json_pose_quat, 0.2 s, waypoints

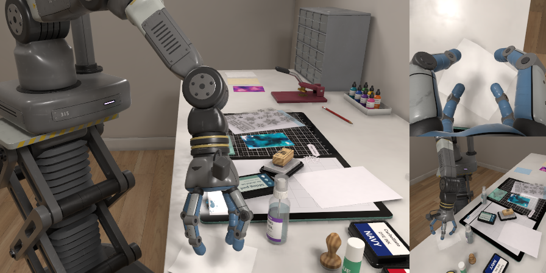R 595 -43 53, 37 -31 -88, -93 -17 -33, 60, tips 0 -37 123, 37 0 123, 0 37 123, -37 0 123. Camera 889 -380 408, -63 67 -38, 73 68 -1
{"arm": {"position": [0.595, -0.043, 0.053], "rotation": [0.006, -0.723, 0.645, -0.248], "gripper": 0.060, "thumb": [0.000, -0.037, 0.123], "index": [0.037, 0.000, 0.123], "middle": [0.000, 0.037, 0.123], "ring": [-0.037, 0.000, 0.123]}}

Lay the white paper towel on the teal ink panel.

{"arm": {"position": [0.596, -0.044, 0.049], "gripper": 0.061, "middle": [0.000, 0.036, 0.123]}}
